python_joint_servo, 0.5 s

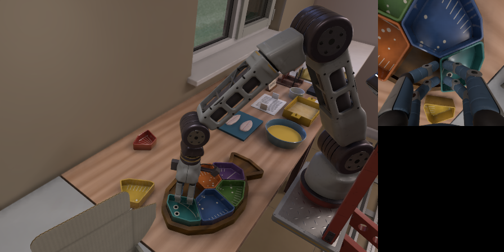R joints -47 27 113 5 38 -75, 628 379 51, -2 6 -100, -47 88 6, 6, tips 18 -11 145, 18 12 146, -18 12 146, -18 -10 146. Torso joints 388. Base. Camera 301 889 752, 45 -68 -58, -79 -60 8
arm.servo_j([-0.817, 0.475, 1.977, 0.082, 0.660, -1.306])
arm.gripper.move(0.006)
arm.move_thumb(0.018, -0.011, 0.145)
arm.move_index(0.018, 0.012, 0.146)
arm.move_middle(-0.018, 0.012, 0.146)
arm.move_ring(-0.018, -0.010, 0.146)
torso.move(0.388)
base.move(0.000, 0.000, 0.000)

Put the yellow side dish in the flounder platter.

arm.servo_j([-0.781, 0.501, 1.822, 0.037, 0.806, -1.325])
arm.gripper.move(0.027)
arm.move_thumb(0.018, -0.022, 0.146)
arm.move_index(0.018, 0.022, 0.146)
arm.move_middle(-0.018, 0.022, 0.146)
arm.move_ring(-0.018, -0.023, 0.146)
